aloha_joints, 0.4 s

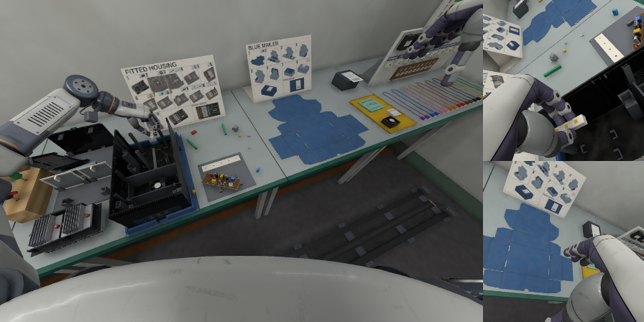R joints 0 119 21 106 -72 65 -154, 487 -391 451, 0 0 -100, 100 0 0, 96, tips 15 -12 123, 21 106 124, 4 106 125, -13 107 122, -28 104 102. L joints 66 60 -65 74 113 -70 -61, 589 353 156, 0 -6 -100, -40 91 -6, 7, tips 14 -35 124, 23 -56 126, 6 -58 125, -10 -42 56, -22 -41 51. Torso joints 678. Base. Head 0 54. Camera 122 0 614, 58 0 -81, 0 -100 0
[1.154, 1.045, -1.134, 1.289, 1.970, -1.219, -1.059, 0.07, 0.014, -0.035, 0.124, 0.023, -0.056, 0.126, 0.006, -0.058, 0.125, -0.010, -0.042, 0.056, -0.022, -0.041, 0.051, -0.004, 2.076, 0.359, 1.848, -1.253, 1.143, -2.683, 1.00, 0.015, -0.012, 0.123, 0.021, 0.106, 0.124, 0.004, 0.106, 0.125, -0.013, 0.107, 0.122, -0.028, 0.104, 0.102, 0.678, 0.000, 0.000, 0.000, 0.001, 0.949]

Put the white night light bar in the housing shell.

[0.982, 1.015, -1.118, 1.161, 1.999, -1.107, -1.230, 0.00, 0.017, -0.054, 0.118, 0.022, -0.046, 0.122, 0.006, -0.050, 0.122, -0.010, -0.042, 0.057, -0.021, -0.041, 0.052, -0.003, 2.077, 0.359, 1.847, -1.253, 1.144, -2.684, 1.00, 0.015, -0.012, 0.123, 0.021, 0.106, 0.124, 0.004, 0.106, 0.125, -0.013, 0.107, 0.122, -0.028, 0.104, 0.102, 0.678, 0.000, 0.000, 0.000, 0.001, 0.948]
